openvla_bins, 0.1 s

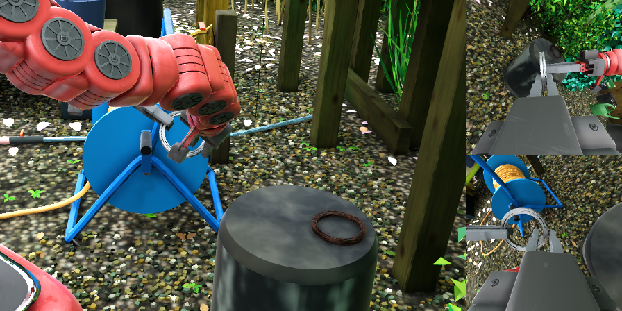R -62 -17 1023, -14 31 94, 76 64 -10, 21. L -126 -64 1037, 82 57 -7, 14 -32 -94, 9. Camera 857, 6 -89 -45

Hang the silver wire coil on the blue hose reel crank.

128 128 128 128 128 128 89 128 128 128 128 128 128 1
